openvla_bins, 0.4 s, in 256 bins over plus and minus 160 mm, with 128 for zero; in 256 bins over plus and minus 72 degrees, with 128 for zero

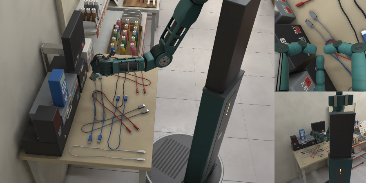R -198 -92 1668, -16 36 92, 32 90 -29, 17, tips 0 -17 137, 14 8 136, -14 8 136. Base. Camera 1220, 1 -72 -69

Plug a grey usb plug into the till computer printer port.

128 128 128 128 128 128 30 128 128 128 128 128 128 128 128 128 164 126 118
